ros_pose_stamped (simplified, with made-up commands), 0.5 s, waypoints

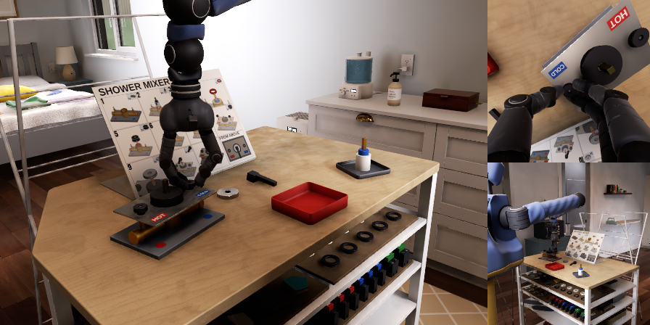R 780 38 90, 3 2 -100, 73 69 3, 13, tips 0 -20 176, 15 16 178, -15 14 177. Camera 233 694 420, 50 -80 -33, -85 -52 -4
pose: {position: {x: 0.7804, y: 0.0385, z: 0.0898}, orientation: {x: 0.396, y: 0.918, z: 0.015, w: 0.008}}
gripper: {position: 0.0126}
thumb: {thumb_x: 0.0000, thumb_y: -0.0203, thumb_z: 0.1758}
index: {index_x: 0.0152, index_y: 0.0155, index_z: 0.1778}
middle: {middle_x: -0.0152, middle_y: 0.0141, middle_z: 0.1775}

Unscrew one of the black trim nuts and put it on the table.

pose: {position: {x: 0.7814, y: 0.0383, z: 0.0907}, orientation: {x: -0.057, y: 0.998, z: 0.015, w: 0.002}}
gripper: {position: 0.0000}
thumb: {thumb_x: 0.0000, thumb_y: -0.0083, thumb_z: 0.1708}
index: {index_x: 0.0152, index_y: 0.0045, index_z: 0.1728}
middle: {middle_x: -0.0152, middle_y: 0.0048, middle_z: 0.1735}
